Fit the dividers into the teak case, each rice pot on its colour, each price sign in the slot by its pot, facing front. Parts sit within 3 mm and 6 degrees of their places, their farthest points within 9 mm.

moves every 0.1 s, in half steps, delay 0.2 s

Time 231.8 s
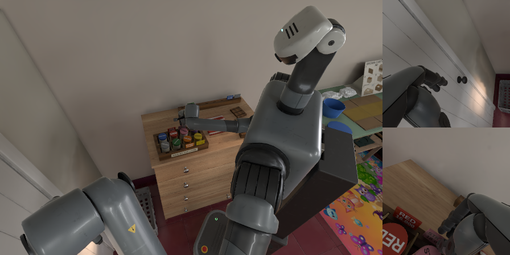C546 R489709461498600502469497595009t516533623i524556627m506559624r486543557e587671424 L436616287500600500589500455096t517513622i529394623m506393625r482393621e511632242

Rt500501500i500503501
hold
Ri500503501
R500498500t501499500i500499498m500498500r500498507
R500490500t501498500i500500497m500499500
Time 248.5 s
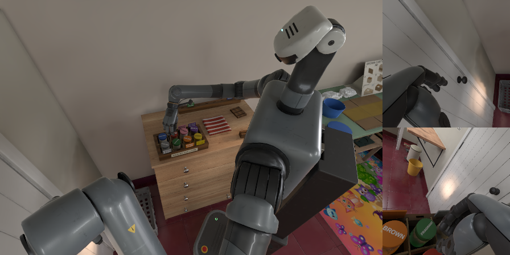C546 R477700438505600495460497409014t517532624i525562624m506561624r487540567e568644459 L436616287500600500589500455096t517513622i529394623m506393625r482393621e511632242

R519502546500538503500
R519500546500538500500
R519500546500538500500e549490508
R519502546500538500500
R517502544502538501500
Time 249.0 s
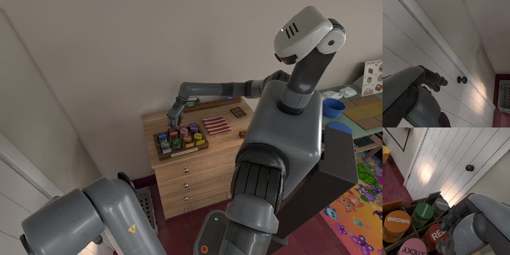C546 R482700451502600494430497429014t517532624i525562624m506561624r487540567e582644461 L436616287500600500589500455096t517513622i529394623m506393625r482393621e511632242

R517502544502538501500
R519500546502538501500
R517500544502538501500
R519500546502538501500
R517502544499538502500
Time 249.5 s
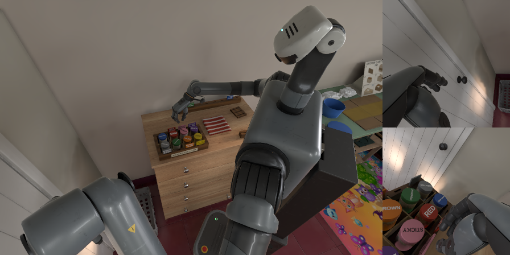C546 R486700462499600494411496454014t517532624i525562624m506561624r487540567e594642462 L436616287500600500589500455096t517513622i529394623m506393625r482393621e511632242

R517502544500538500500
R519502546502538501500
R519500546502536501500
R517500544502538501500
R517502544503538500500
